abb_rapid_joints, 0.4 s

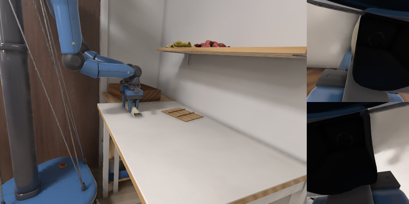R joints 1 -2 90 0 -88 -83, 423 -222 15, 0 0 -100, 99 -15 0, 30. L joints -42 24 56 0 -80 -57, 442 -110 15, 0 0 -100, -99 16 0, 38. Torso joints 734. Base. Camera -70 -1105 336, 57 79 -25, 82 -56 8
T_ROB_R: MoveAbsJ [1.1,-1.8,90.1,0.0,-88.2,-82.5], vmax, fine, tool0;
T_ROB_R: g_MoveTo 29.7;
T_ROB_L: MoveAbsJ [-42.0,24.1,55.6,-0.1,-79.7,-57.0], vmax, fine, tool0;
T_ROB_L: g_MoveTo 38.2;
Set_torso [734.3];
Set_base [0.0,0.0,0.0];

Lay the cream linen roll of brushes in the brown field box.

T_ROB_R: MoveAbsJ [1.1,-1.8,90.2,0.0,-88.3,-82.5], vmax, fine, tool0;
T_ROB_R: g_MoveTo 24.1;
T_ROB_L: MoveAbsJ [-42.0,24.2,55.3,-0.1,-79.5,-57.0], vmax, fine, tool0;
T_ROB_L: g_MoveTo 32.4;
